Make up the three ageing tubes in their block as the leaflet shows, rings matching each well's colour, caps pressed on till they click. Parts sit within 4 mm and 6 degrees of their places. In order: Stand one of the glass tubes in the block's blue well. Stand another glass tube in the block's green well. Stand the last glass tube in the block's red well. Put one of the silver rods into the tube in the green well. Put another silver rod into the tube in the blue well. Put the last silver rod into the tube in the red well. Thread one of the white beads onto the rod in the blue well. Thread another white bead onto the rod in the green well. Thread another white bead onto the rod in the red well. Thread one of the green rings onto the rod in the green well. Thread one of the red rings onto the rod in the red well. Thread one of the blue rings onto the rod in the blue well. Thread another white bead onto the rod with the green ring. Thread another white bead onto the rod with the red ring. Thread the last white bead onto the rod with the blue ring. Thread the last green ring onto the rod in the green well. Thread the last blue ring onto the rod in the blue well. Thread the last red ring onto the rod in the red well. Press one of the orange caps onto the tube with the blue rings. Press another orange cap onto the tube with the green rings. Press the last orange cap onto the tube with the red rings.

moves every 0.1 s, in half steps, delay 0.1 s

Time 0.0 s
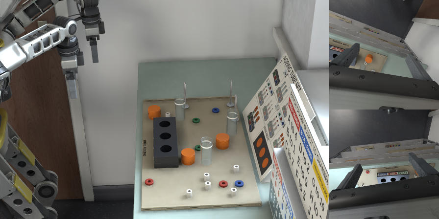C533 R422731633500600500485500599110e379680576 L432736701500600500485500599110e398692764

hold
B504500499
B514500496
B527500491
B541500487
B551499484
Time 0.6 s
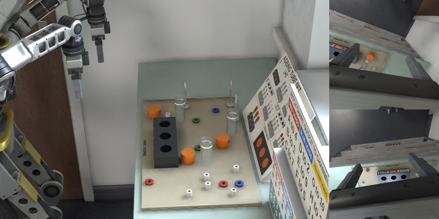C533 R429730633501600500487500599110e383680576 L440735701501600500487500599110e404692764

B558499483
B562499481
B562499481
B559499482
B553499484
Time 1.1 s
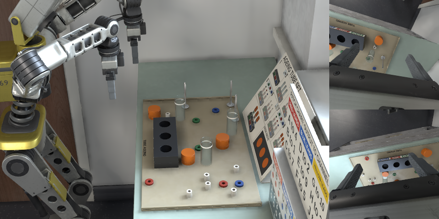C533 R457731630500600500493500600110e406680577 L473736697500600500494500600110e440692763

B544499486
B532499490
B518500494
hold
hold
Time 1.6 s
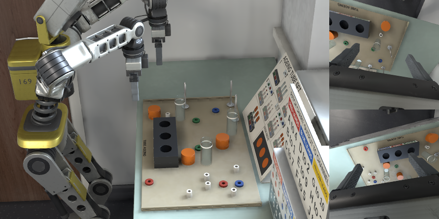C533 R474731628500600500497500600110e423680576 L492736694500600500498500600110e465692760

hold
hold
hold
hold
hold
hold
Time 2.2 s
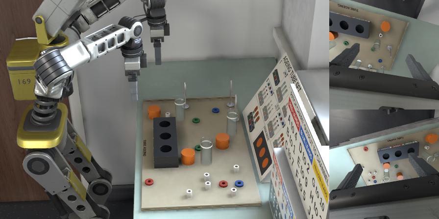C533 R473731628500600500497500600110e422680576 L491736694500600500498500600110e465692760

L498502496499498501500
L495504487494496503500
L491504478487494505500
L489506468482492508500
L486506459476488510500
L482506450472482515500e506516506
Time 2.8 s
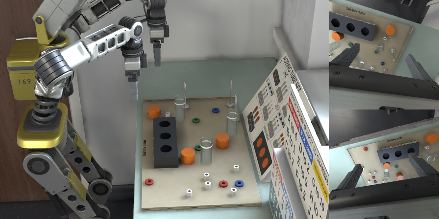C533 R473731628500600500497500600110e422680576 L489737689497600492493508599110e466694760

L476500441468478519500e506516506
L474496434464474526500e509524505
L473486427460472531500e510528507
L473476424457466536500e512532508
L471464423456462544500e510536512
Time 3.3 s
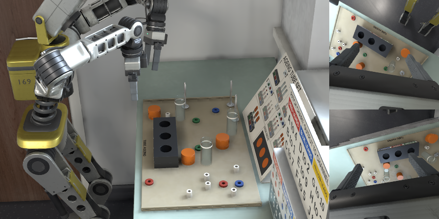C533 R473731628500600500497500600110e422680576 L483736673483590460468533589110e468700762

L475454424453460552500e510538510
L484438427452458559500
L496426435452454568500
L509416445452454579500
L524410457453454587500
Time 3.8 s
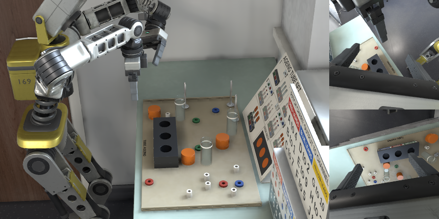C533 R473731628500600500497500600110e422680576 L478722653470551419421535551110e470710764

L543408472453456593500
L562412490454458600500
L582422506455460609500
L597438517455462617500
L602464523456470627500
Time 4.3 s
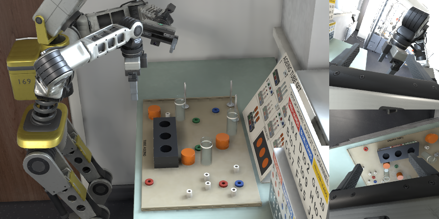C533 R473731628500600500497500600110e422680576 L491699648490491401408464512110e471723767

L598498516460478638500
L583532499465488644500
L562564481470494642500
L545586473474496641500e508508474
L532604472478492639500e508498474
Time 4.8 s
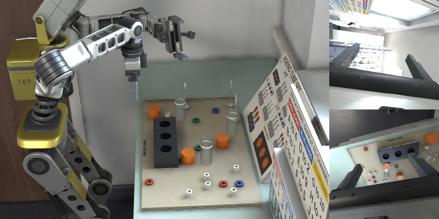C533 R473731628500600500497500600110e422680576 L514701649536477410503403526110e472732765

L524614484482484635500e507494479
L518618501486474628500e505492483
L516612524493464618500e503484494
L515596542501456600500e503476494
L514576558509454583500e501470499
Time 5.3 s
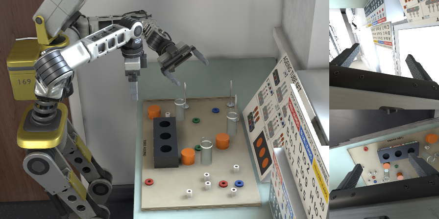C533 R473731628500600500497500600110e422680576 L521730648556522420582471550110e473731761

Re500494500 L509560566514454569500e501466499
L503546569517454558500e500462497
L496534568520456549500e500464494
L489522567521460542500e500464492
L483514564522464538500e498464493
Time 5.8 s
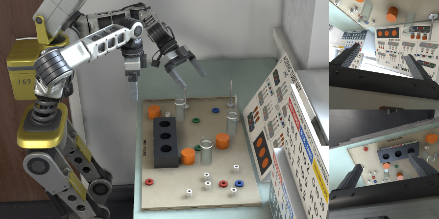C533 R473731628500600500497500600110e422680576 L522746665557566451558510581110e473723760

L479510560521468533500e497464494
L476504554519470529500e497470494
L474500550518472525500e497474494
L474498542515476522500e497476494
L477498536513480518500
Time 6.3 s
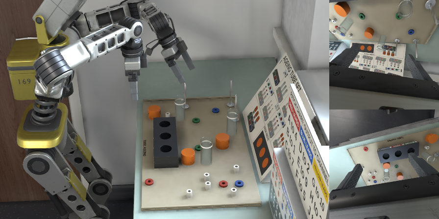C533 R473731628500600500497500600110e422680576 L517748680544588480529507596110e473714759

L481496532512484514500
L485496524509488511500
L489496517507492507500
L493496510504494504500
L496498504
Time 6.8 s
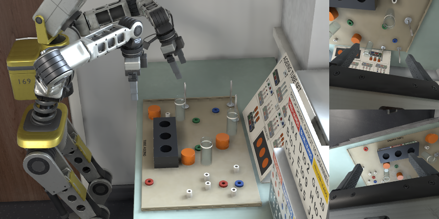C533 R473731628500600500497500600110e422680576 L512747688535594494515501599110e472711759

hold
hold
hold
R501500499
R503498494501502499500
R505496486503506497500
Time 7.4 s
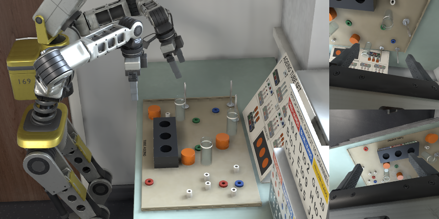C533 R473731627501600500497500600110e422680576 L511747689534594495513500599110e472710759

R509494479504508496500
R511494471506510494500e478510485
R513492463507514493500e471512484
R514490456510516490500e468520478
R517492450511518488500e467528474
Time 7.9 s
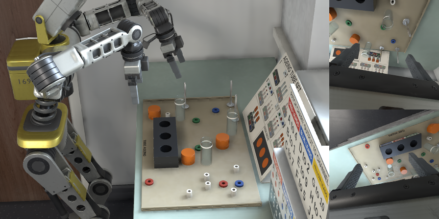C533 R476729620506600505507494600110e418683572 L511747689534594495513500599110e472710759

R517496444511520488500e465532473
R515498440512520490500e465538473
R515502437515520490500e467546471
R517510436518520490500e470554471
R518516437518518490500e475560471
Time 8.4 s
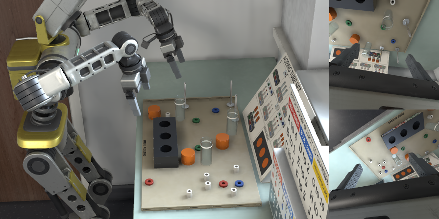C533 R480728604518597516524479595110e409693565 L511747689534594495513500599110e472711759

R521524443520516491500e481564474
R523532450520514491500e490570476
R527540460521512492500e497572480
R532546472520510494500e510574484
R536550485518506495500e522574488
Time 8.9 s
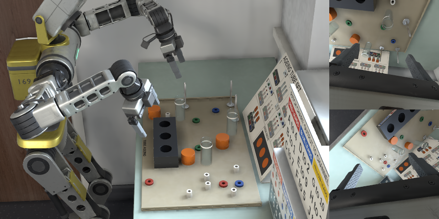C533 R486737591529590532533459585110e405711558 L511747689534594495513500599110e472710759

R544552500517500497500e534572494
R550552514514496497500e545568499
R554552530511492497500e557566504
R558544544508488497500e564550511
R561536558503486497500e570534517
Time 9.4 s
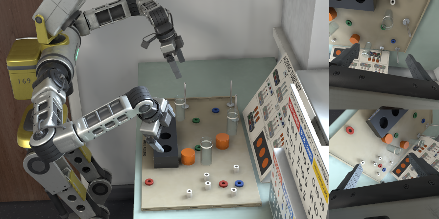C533 R499750594531584545529447579110e415730557 L511747689534594495513500599110e472710759

R561530566498484496500e571522521
R558524572496482496500e574516526
R557518574490480496500e576502531
R553510575486480495500e573490534
R550502572483480492500e570480536
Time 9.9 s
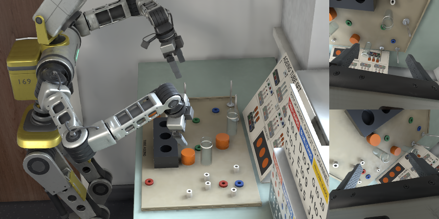C533 R515757613525585546514450585110e435736564 L511747689534594495513500599110e472710759

R546496568480482489500e562476537
R543492563477482489500e558466538
R538488556474484489500e552460538
R535484547474486489500e545456537 Le500502500
R531480540476488488500e535456536
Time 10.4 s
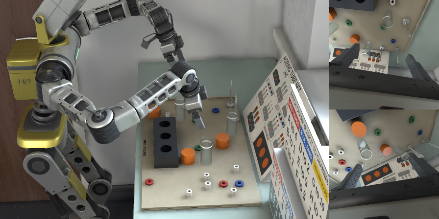C533 R527755630526591532495468595110e453728574 L511747689534594495513500599110e472710759

R528480532476490488500e529458533 Le500498497
R526478525476492488500e523460531
R523478519478492488500e516458526
R517482514481494491500e513468524
R516482510486496492500e510472521
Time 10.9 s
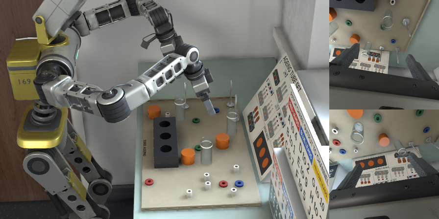C533 R534750637534593514484491598110e461716583 L511747689534594495513500599110e472710759

R513486507487496493500e507478515
R509490505491498495500e506486511
R504494504494500497500e502490507
R501498501
hold
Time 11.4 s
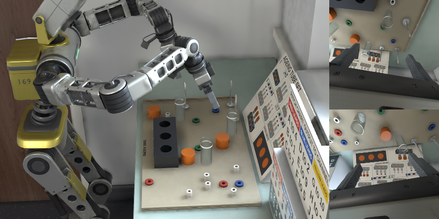C533 R536747639538592507482500598110e462711587 L511747689534594495513500599110e472710759

hold
hold
R516516518 L500536500
R533534537 L500574500500500503500
R548548554 L500598503502500507500
R554552559500500500460 L499600501502500507460e506542503
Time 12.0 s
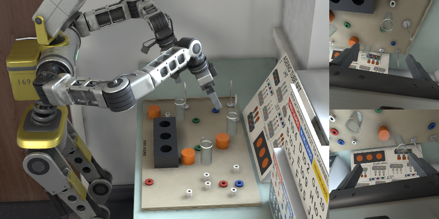C533 R539750642538592507482500598110e465712591 L511754688533594495513500599110e473714759

R555554561501498499460 L496584499500500506460
R554554559500498497465 L497562500500500503460
R548556554 L500534500499500501487
R542554548
R532548533 L500498500500500500500
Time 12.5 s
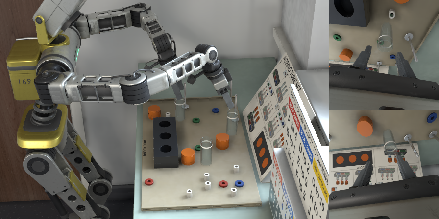C533 R554765658538592507482500598057e475718610 L511774689529596496513500599058e474723760

R520540519
R509524508
R503508503
hold
hold
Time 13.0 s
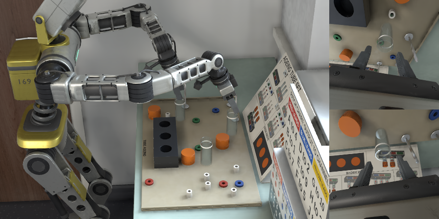C533 R558773663538592507482500598057e477723618 L511774689529596496513500599058e474723760

R499528501
R499554501500502500493
R500554500
R500534500
R499516501
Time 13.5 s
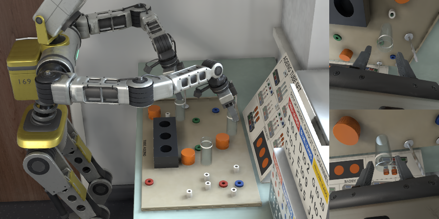C533 R558782663539592507483500598050e478727618 L511774689529596496513500599058e474723760

hold
hold
R500500500500500500477
hold
hold
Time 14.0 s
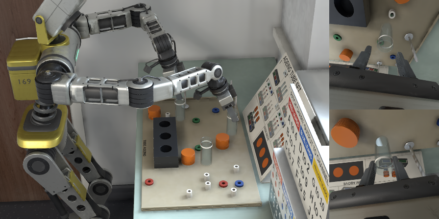C533 R558784663539592507482500598039e478728618 L511773689529596496513500599058e474723760

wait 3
R496466496
R484434490
R464420477
R443428465 L499500499
R425442454
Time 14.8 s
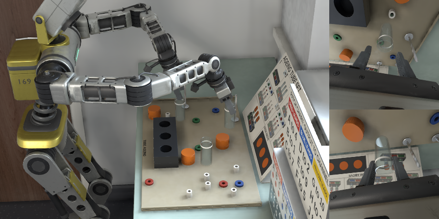C533 R554773661539592507482500598039e476722612 L511773689529596496513500599058e474723760

R414460448
R408478443
R407488441
R405496443500500503500
R407500444
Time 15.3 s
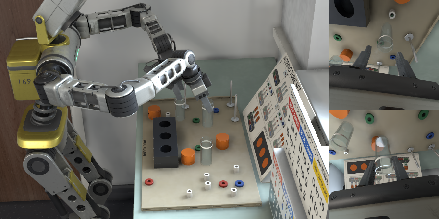C533 R532763647539592507482500598039e464717588 L511774688529596496513500599058e474723760

R405506443
R405508443
R411510446e421506438
R418514450
R434522462
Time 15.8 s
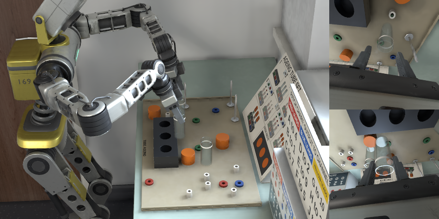C533 R507764632539592507482500598039e445719569 L511774688529596496513500599058e474723760

R454526473
R477518486
hold
hold
hold
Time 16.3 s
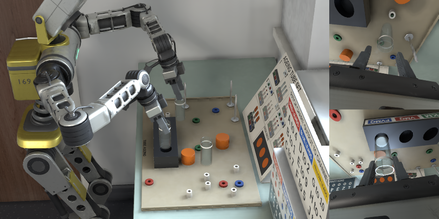C533 R497768626539592507482500598039e434722563 L511774689529596496513500599058e474723760

R500514500 L499514501
R501530501 L499530501
R501540501 L500540503
R500540500 L500540500500502500492
R499530499 L500532500
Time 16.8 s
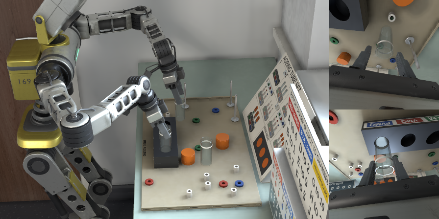C533 R497775626538592507482500598039e435723563 L511780689529596496513500599054e474726760

R500518500 L500522500500500500500
R500510500 L500510500
L500504500
hold
L500500500500500500478
R500502500501500501500 L500500500
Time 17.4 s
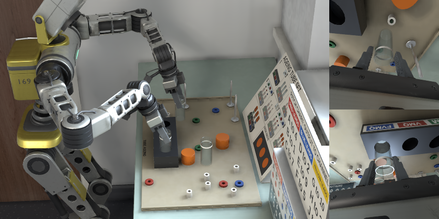C533 R497778626539592507482500598039e435725563 L511784689529596496514500599050e474729760

hold
hold
hold
hold
R500504500500500500511
hold
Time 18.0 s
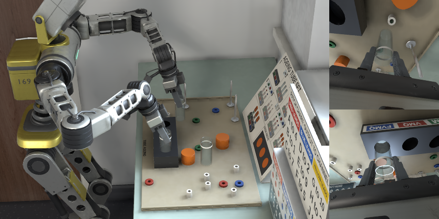C533 R497778626539592507482500598044e435725563 L511784689529596496514500599039e474729760

hold
R500500500
R500482500 L500482500
R504454498 L498452496
R517430497 L493424485
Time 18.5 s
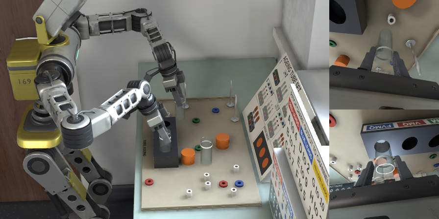C533 R497776626539592507482500598050e435724563 L511781689529596496513500599039e474728760

R535422495 L484412471e504450473
R558434491500498500508e529474516 L473424453e505452457
R579460487e537478522 L460450432e506464442
R590488484e544488526 L453478419e505482431
R594512482e545498529 L453500419
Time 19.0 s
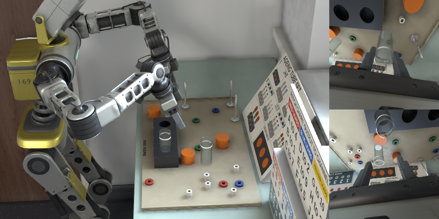C533 R511760624538592507482500598058e440719566 L503764677529596496514500599039e475718751

R589530485 L460516432
R576544487 L472528454
R555552492 L485526475
R532552495
R514538497
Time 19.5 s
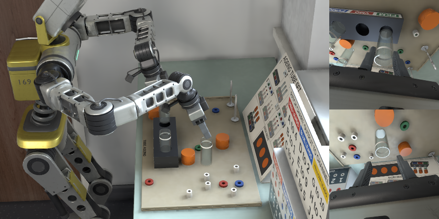C533 R531770620538592507482500598058e451721573 L496768663529596496513500599039e475719737

R504518498
L499500499
hold
hold
R499514501 L499514501
R497530503 L500530503
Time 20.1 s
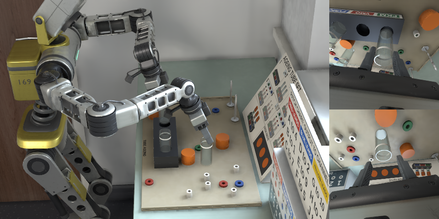C533 R532773620538592507482500598058e452722574 L496768663529596496514500599039e475719737

R499540501 L500540503
R500538500500502500492 L501540501
R500530500 L500532500
R500522500500500500500 L500520500
R500512500
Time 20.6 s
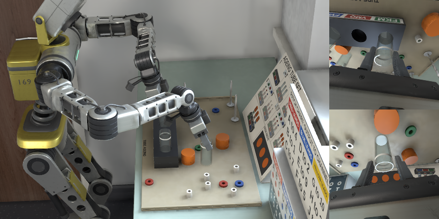C533 R532782620539592507483500598050e452726574 L496777663529596496514500599039e476724738

L500502500
hold
R500500500500500500478
hold
hold
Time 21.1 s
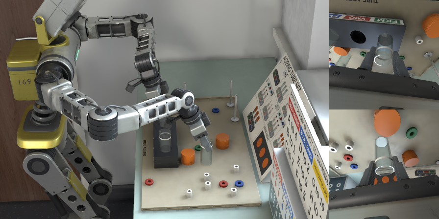C533 R532784621539592507482500598039e452726574 L496778663529596496514500599039e476725738

hold
hold
hold
L500502500500500500511
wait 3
R499480501 L501482501
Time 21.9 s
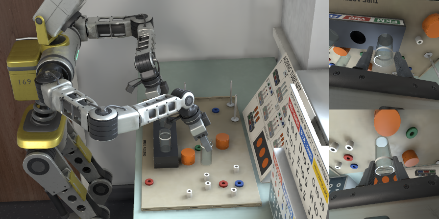C533 R532784620539592507482500598039e452726574 L496779664529596496514500599050e476725738

R497448503 L504450501e499468499
R489416509 L512422508500500497500
R475404518 L523410516500500494500
R456412532 L539414529500500494476
R435436545 L555424538500500494500
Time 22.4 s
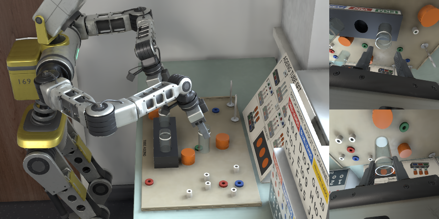C533 R529768622539592507482500598039e451721573 L498764665531595496513500599050e475717739

R419468556 L572442549498500493500
R412496560 L581464555498500493500
R412516560e496492499 L585482559498500493500e497494538
R415526560 L586496560498500493500e497500535
R429532551 L586506563500500492500
